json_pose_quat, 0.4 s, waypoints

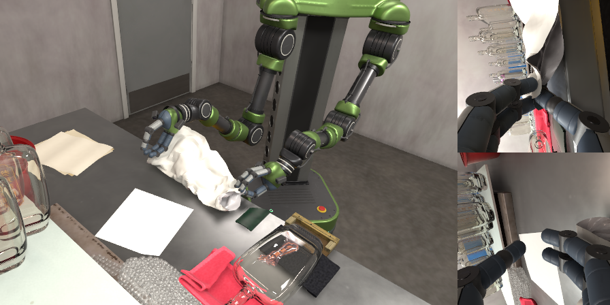R 489 -679 846, 63 -58 -51, -38 35 -86, 17, tips 0 -17 145, 12 17 147, -12 16 147. L 616 -405 794, 42 -91 -6, 17 14 -98, 0, tips 0 9 145, 12 -4 146, -12 -2 147. Camera 1350 -570 1403, -83 13 -55, 11 99 7
{"right": {"position": [0.489, -0.679, 0.846], "rotation": [0.197, -0.347, 0.798, -0.452], "gripper": 0.017, "thumb": [0.000, -0.017, 0.145], "index": [0.012, 0.017, 0.147], "middle": [-0.012, 0.016, 0.147]}, "left": {"position": [0.616, -0.405, 0.794], "rotation": [0.218, -0.082, 0.722, -0.651], "gripper": 0.000, "thumb": [0.000, 0.009, 0.145], "index": [0.012, -0.004, 0.146], "middle": [-0.012, -0.002, 0.147]}}

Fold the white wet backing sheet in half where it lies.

{"right": {"position": [0.489, -0.679, 0.844], "middle": [-0.012, 0.017, 0.147]}, "left": {"thumb": [0.000, -0.009, 0.136], "index": [0.012, 0.009, 0.140], "middle": [-0.012, 0.012, 0.139]}}
